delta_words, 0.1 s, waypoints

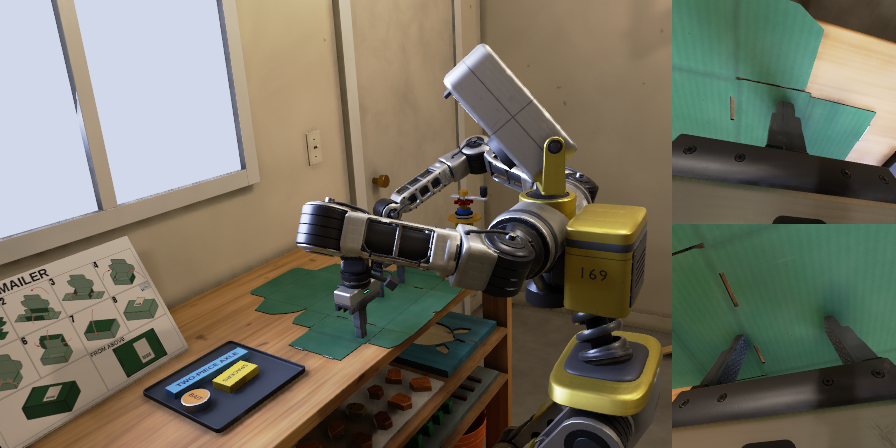R 90 607 1410, -2 100 2, -61 0 -79, 93. L -1 607 1161, 0 100 3, -61 2 -79, 0. Base. Camera 622, -3 29 96, 100 10 0

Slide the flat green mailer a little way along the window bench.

R right 22 down 10 near 13 tipnear 1 tipright 1 open 1 L right 12 down 8 near 9 tipnear 1 ccw 1 B500500500
